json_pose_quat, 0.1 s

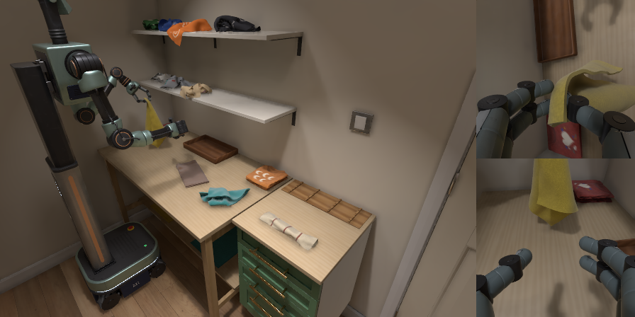R 450 -117 191, 14 88 -46, 99 -12 7, 51, tips 0 -34 146, 12 33 147, -12 34 147. L 467 133 351, 54 -37 -75, -78 12 -62, 0, tips 0 8 143, 12 -10 145, -12 -8 144. Base. Camera -255 -1495 816, 60 65 -48, 72 -69 -3
{"right": {"position": [0.450, -0.117, 0.191], "rotation": [0.321, -0.628, -0.580, -0.408], "gripper": 0.051, "thumb": [0.000, -0.034, 0.146], "index": [0.012, 0.033, 0.147], "middle": [-0.012, 0.034, 0.147]}, "left": {"position": [0.467, 0.133, 0.351], "rotation": [0.108, -0.573, 0.740, -0.336], "gripper": 0.000, "thumb": [0.000, 0.008, 0.143], "index": [0.012, -0.010, 0.145], "middle": [-0.012, -0.008, 0.144]}, "base": [0.000, 0.000, 0.000]}

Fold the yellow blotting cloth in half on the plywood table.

{"right": {"position": [0.451, -0.114, 0.190], "rotation": [0.324, -0.627, -0.577, -0.410], "gripper": 0.050}, "left": {"position": [0.467, 0.130, 0.353], "rotation": [0.089, -0.599, 0.720, -0.339], "thumb": [0.000, -0.011, 0.132], "index": [0.012, 0.007, 0.138], "middle": [-0.012, 0.007, 0.137]}}
